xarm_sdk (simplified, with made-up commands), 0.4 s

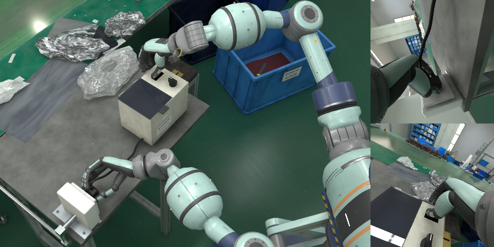R 568 -510 157, 21 7 -98, 73 -68 11, 19, tips 16 30 124, 21 64 125, 4 65 126, -12 65 122. L 734 -168 66, 73 56 -39, -62 79 -3, 29, tips 17 -23 125, 21 -67 127, 4 -67 126, -12 -52 119. Camera 571 362 1088, -8 -58 -81, -100 9 4
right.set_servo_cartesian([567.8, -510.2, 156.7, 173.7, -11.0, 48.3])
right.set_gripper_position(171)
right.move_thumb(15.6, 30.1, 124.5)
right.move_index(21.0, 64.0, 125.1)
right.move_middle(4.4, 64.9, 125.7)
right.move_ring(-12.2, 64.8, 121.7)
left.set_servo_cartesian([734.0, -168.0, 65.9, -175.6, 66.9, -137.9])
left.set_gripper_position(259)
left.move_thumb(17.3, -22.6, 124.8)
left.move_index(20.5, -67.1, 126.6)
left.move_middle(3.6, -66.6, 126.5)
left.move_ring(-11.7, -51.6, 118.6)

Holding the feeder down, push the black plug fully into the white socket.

right.set_servo_cartesian([568.5, -509.8, 146.2, 174.0, -10.7, 48.2])
right.set_gripper_position(274)
right.move_thumb(13.7, 18.2, 125.5)
right.move_index(21.0, 64.2, 125.2)
right.move_middle(4.4, 64.0, 125.1)
right.move_ring(-12.2, 64.4, 121.8)
left.set_servo_cartesian([745.4, -156.6, 64.8, -175.0, 66.8, -137.2])
left.set_gripper_position(126)
left.move_thumb(20.6, -73.6, 99.6)
left.move_index(19.8, -34.7, 113.2)
left.move_middle(4.6, -47.0, 118.4)
left.move_ring(-11.5, -51.3, 118.8)
